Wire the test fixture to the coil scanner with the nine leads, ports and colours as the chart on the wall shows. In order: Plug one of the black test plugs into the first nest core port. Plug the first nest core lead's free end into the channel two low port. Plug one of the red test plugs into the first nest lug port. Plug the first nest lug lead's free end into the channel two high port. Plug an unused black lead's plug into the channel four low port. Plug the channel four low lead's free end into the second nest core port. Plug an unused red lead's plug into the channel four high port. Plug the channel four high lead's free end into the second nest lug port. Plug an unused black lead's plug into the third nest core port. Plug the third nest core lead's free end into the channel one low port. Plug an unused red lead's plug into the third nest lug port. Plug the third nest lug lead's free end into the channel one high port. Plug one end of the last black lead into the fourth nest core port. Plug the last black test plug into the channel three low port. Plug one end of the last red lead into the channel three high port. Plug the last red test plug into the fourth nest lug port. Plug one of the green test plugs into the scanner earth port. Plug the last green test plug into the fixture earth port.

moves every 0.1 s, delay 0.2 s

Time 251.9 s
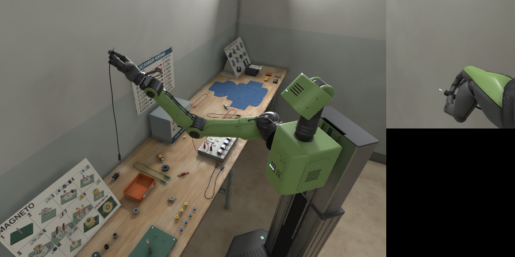C537 R423579495444434449446482582001t519535606i519556607m506545563r490543556e510672498

B500500443
B500500455
R499499499 B500500471
R498499498
R497499496
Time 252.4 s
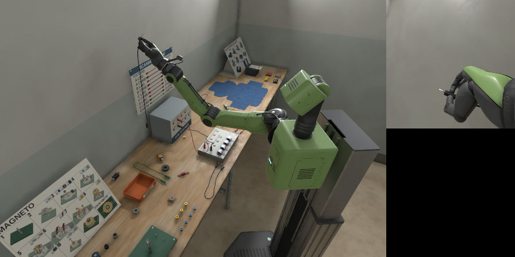C537 R442579533435434462464482592001t519535606i519556608m506545563r490543556e526672516

R498499497
hold
hold
hold
hold
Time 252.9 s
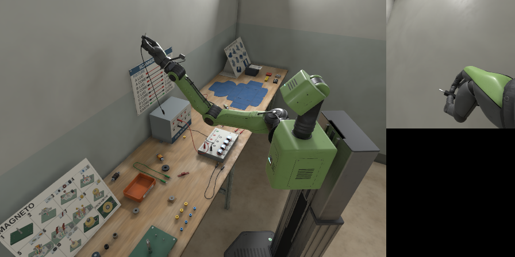C537 R442579534435434463465482592001t519535606i519556608m506545563r490543556e526672516

hold
hold
hold
hold
hold
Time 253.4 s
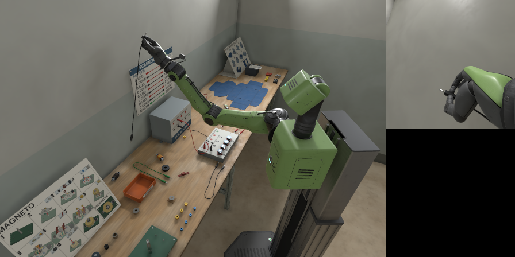C537 R442579534435434463465482592001t519535606i519556608m506545563r490543556e526672516

hold
hold
hold
hold
hold
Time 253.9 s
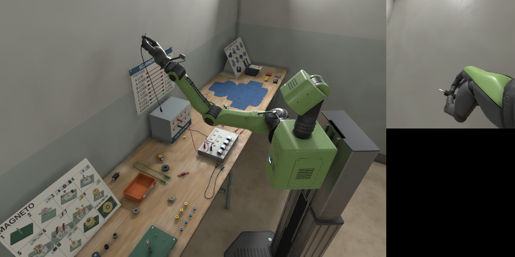C537 R442579534435434463465482592001t519535606i519556608m506545563r490543556e526672516

hold
hold
hold
hold
hold
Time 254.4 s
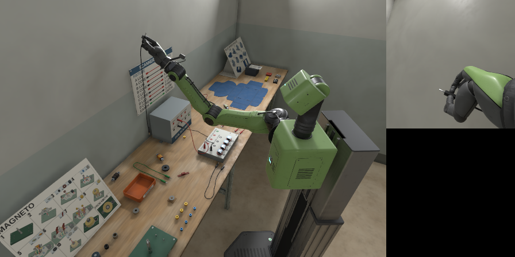C537 R442579534435434463465482592001t519535606i519556608m506545563r490543556e526672516

R509498508500503498500
R518497517499506496500
R530495525499509494500
R537494529498511492500
R542494531497513491500
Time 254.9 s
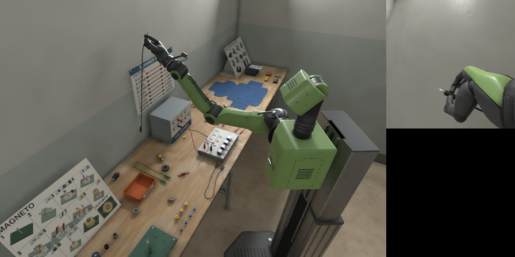C537 R447578539430437467470484594001t519535606i519556608m506545563r490543556e531672523

R543495531497514491500t501509497i501490494
R542496532496515492500t501511495i501488492
R540497533494516493500t502513494i503487491
R539498535492516493500t502515492i503486490
R537500536492516494500t503517491i501484488
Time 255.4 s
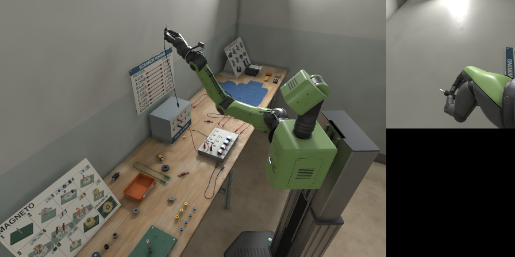C537 R469576558415448491494494600000t519535606i521556607m506545563r490543556e548666539

R536501538491515496500i504484489
R535502539490515497500
R533504540490514498500
R531505541490514499500
R529507543490513499500t502515492i503485490
